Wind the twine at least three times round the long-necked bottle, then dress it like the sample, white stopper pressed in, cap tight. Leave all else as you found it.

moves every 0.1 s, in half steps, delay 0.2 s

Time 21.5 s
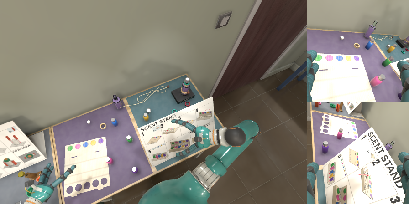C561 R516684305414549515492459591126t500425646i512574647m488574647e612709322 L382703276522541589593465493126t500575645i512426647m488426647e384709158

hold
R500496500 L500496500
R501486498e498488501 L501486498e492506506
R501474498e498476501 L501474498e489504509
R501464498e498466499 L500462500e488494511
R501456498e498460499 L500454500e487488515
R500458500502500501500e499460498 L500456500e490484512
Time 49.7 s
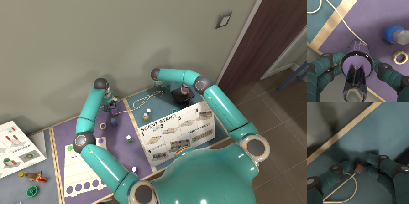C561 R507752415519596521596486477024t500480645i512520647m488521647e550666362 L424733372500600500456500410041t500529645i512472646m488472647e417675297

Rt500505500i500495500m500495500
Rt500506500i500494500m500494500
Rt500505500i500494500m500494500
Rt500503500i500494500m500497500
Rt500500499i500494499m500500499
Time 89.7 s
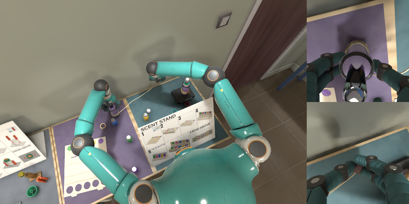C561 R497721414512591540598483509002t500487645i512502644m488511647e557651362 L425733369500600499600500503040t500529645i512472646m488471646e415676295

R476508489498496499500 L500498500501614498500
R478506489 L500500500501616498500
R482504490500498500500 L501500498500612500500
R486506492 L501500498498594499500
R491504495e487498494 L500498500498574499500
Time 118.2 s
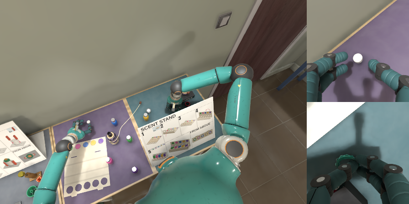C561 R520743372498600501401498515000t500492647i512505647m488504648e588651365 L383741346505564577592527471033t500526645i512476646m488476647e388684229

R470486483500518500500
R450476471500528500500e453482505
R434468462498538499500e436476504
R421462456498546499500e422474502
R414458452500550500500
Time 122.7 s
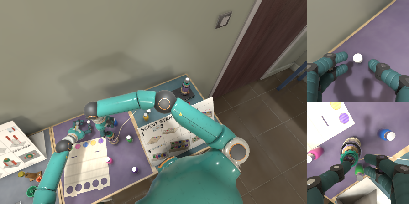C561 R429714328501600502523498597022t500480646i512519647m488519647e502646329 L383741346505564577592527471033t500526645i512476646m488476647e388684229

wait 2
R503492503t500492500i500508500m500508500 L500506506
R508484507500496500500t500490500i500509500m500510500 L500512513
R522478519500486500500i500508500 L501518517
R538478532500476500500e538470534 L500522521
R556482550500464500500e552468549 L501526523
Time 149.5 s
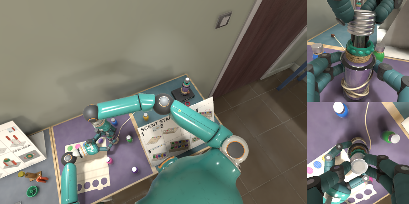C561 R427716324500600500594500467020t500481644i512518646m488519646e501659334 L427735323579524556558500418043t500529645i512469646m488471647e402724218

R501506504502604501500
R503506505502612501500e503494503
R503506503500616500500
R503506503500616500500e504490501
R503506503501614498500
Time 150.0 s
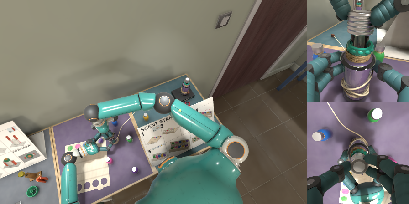C561 R428716325500600500544500410020t500481644i512518646m488519646e502657334 L427735323579524556558500418043t500529645i512469646m488471647e402724218

R503506503502614499500e502488499
R503506503502616499500
R504506501500616500500
R504506501500616500500e502486499
R504506501501614498500
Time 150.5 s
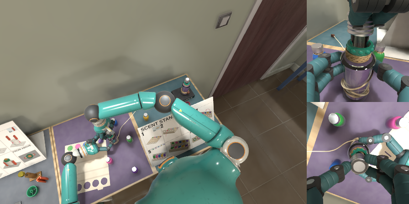C561 R428716324500600500433500425020t500481644i512518646m488519646e502654334 L427735323579524556558500418043t500529645i512469646m488471647e402724218

R504506499501614498500
R502508499501616498500e500486492
R502508499501616498500e499484489
R502508499501614498500e497486489
R502508499499614498500
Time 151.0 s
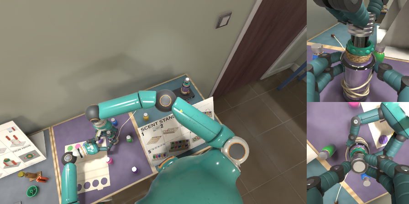C561 R429716324499600500403499523020t500481644i512518646m488519646e503650333 L427735323579524556558500418043t500529645i512469646m488471647e402724218

R501508498499616498500
R499508498499616498500e494492486
R499508498501614498500e492490483
R501508498501614498500e494488484
R501508498499614498500e496490484
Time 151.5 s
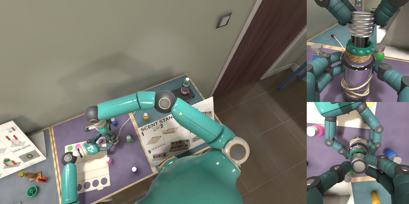C561 R428716324499600500474500597020t500481644i512518646m488519646e502647330 L427735323579524556558500418043t500529645i512469646m488471647e402724218

R498508499499612498500e494494484
R498508499498596499500e495494488
R501508498500574500500
R501506498500542500500
hold
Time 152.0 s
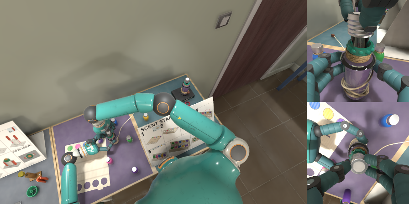C561 R427716324499600500565500576020t500481645i512518645m488518646e501644326 L427735323579524556558500418043t500530645i512469646m488471647e402725218

hold
hold
hold
hold
Rt500515494i500488496m500487495
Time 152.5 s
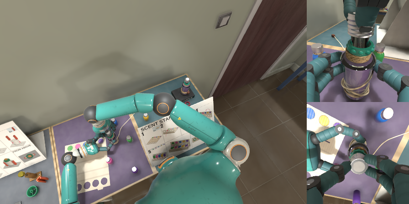C561 R427716324499600500573500568020t500481645i512518645m488518646e501643325 L427735323579524556558500418043t500530645i512469646m488471647e402724218

Rt500499500i500499500m500499500
Rt500499500i500501500m500501500
Rt500498500i500503500m500503500
R501506498t500498500i500503500m500504500
Rt500497500i500503500
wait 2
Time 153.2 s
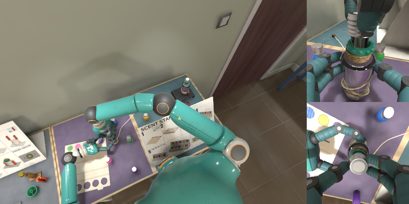C561 R428717324500600500573500568027t500478645i512521646m488521646e501643325 L427735323579524556558500418043t500530645i512469646m488471647e402724218

R500500500500486500500t500499500i500502500m500502500
R500500500500460500500t500498500
R502500499500434500500
R504500499500410500500i500501501m500501501e503506511
R504498501500398500500
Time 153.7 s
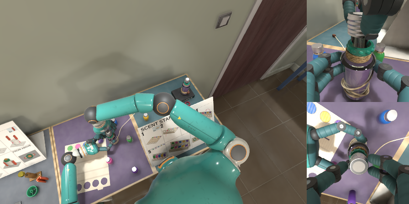C561 R428717324500600500563500578032t500475645i512524646m488524646e501644326 L427735323579524556558500418043t500529645i512469646m488471647e402724218

R502498499500394500500
R504502499498394499500e502512513
R504500501498394499500
R503500503500392500500
R501500502500392500500e500512508
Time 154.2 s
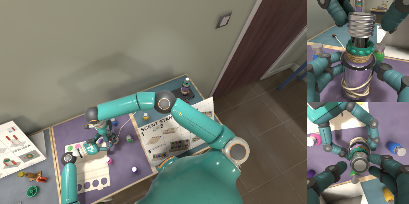C561 R429717323500600500475500597035t500474645i512525647m488526647e502647330 L427735323579524556558500418043t500529645i512469646m488471647e402724218

R501498502500394500500
R501498502500394500500
R501500504500394500500e500514508
R499500504500394500500
R499498502500394500500e501510504
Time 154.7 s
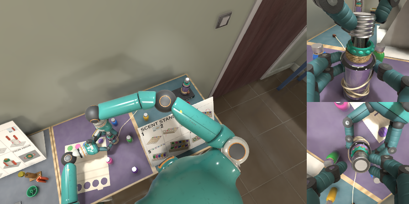C561 R429717324500600500405500530035t500474645i512526647m488525647e503650333 L427735323579524556558500418043t500529645i512469646m488471647e402724218

R499500502500392500500
R499500504500392500500e499510504
R498502501500394500500
R496500501500394500500
R496498501500394500500e498510499
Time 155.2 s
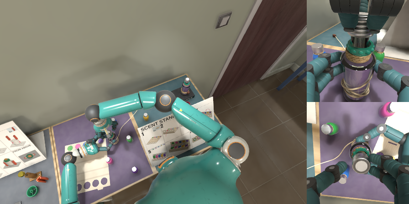C561 R429717325500600500424500435035t500474645i512526647m488526647e503654334 L427735323579524556558500418043t500529645i512469646m488471647e402724218

R498500501500394500500
R498498499500392500500e496508499
R498500499500392500500
R496500499500394500500e497504497
R497500497500404500500
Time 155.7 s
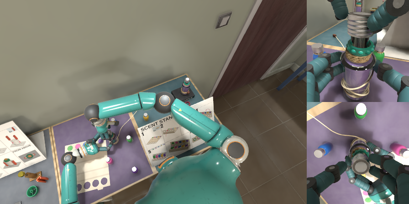C561 R428716325500600500514500401035t500474645i512525647m488526647e502657335 L427735323579524556558500418043t500529645i512469646m488471647e402724218

R497498497500420500500
R499500498500446500500
R500500500500476500500
R500500500500494500500
hold
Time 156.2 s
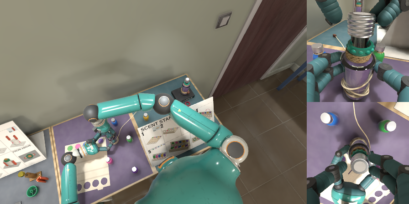C561 R427716325500600500581500441035t500474645i512525647m488526647e501659334 L427735323579524556558500418043t500529645i512469646m488471647e402724218

hold
Rt500504501i500494500m500494500
hold
Rt500504500i500494499m500494499
Rt500506500i500494500m500499500
Rt500506500i500497500
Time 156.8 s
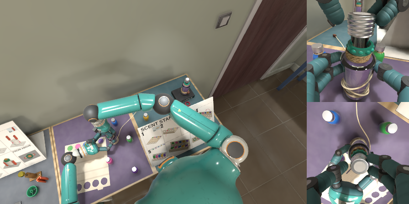C561 R427716325500600500582500443031t500475646i512523647m488523647e501659334 L427735323579524556558500418043t500529645i512469646m488471647e402724218

Rt500501500i500499500m500498500
Rt500511495i500490496m500488496
Rt500522489i500480492m500479492
Rt500530484i500474489m500473489
Ri500476489m500474489
R500498500500514500500i500476489m500473489
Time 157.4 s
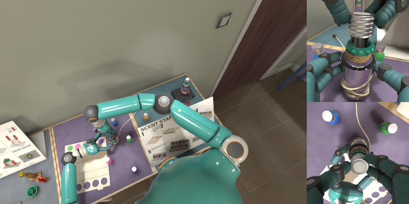C561 R427716325500600500582500443021t500481645i512518646m488521647e501659334 L427735323579524556558500418043t500529645i512469646m488471647e402724218

R502498501500540500500e501490498
R502498501500568500500i500477490
R501500502500592500500
R503500503500604500500
R503498503502606501500e504486501
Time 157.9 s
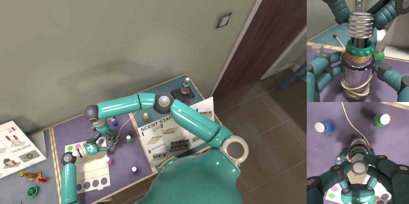C561 R428717325500600500555500417020t500482645i512517646m488520647e501657334 L427735323579524556558500418043t500529645i512469646m488471647e402724218

R503500503502608501500
R504500501500608500500
R504500501500608500500e504488501
R503500503501608498500
R502500501501608498500e502486494
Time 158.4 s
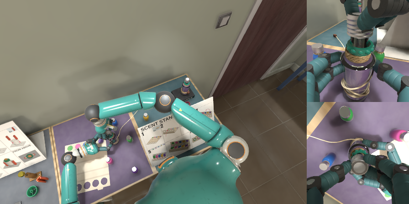C561 R428717325500600499459499409020t500482645i512517646m488520647e502656335 L427735323579524556558499418043t500529645i512468646m488471647e402724218

R502500501502608499500 Lt500469488i500527492m500528490
R502500501502608499500
R502502499500608500500e501486496
R502502499500608500500
R502502501501610498500
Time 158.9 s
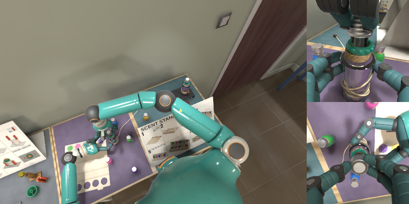C561 R429717324500600500401500487020t500482645i512517646m488520647e503653334 L427735323579524556558499418043t500529645i512468646m488471647e402724219

R502502499501608498500e497484489
R501502498501608498500
R501502498501608498500
R500502500501608498500e497490489
R498502499500608500500
